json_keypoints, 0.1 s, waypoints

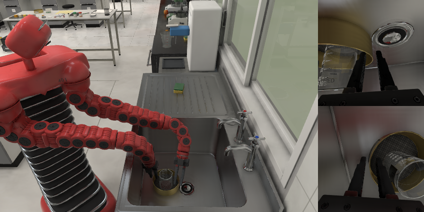R 513 324 665, -3 19 -98, 85 52 7, 22. L 636 394 657, 33 -58 -74, 87 50 0, 22. Camera 1174 -209 1732, -61 55 -57, 68 73 -3
{"right": {"points": [516.3, 301.3, 783.0, 495.0, 312.9, 663.6, 530.5, 334.5, 666.7]}, "left": {"points": [596.0, 463.5, 746.0, 654.4, 404.7, 656.7, 617.8, 383.5, 656.7]}}

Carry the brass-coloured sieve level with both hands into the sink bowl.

{"right": {"points": [516.2, 300.8, 793.9, 494.6, 312.9, 674.7, 530.2, 334.3, 677.7]}, "left": {"points": [595.6, 463.0, 757.7, 654.0, 404.4, 668.2, 617.4, 383.1, 668.3]}}
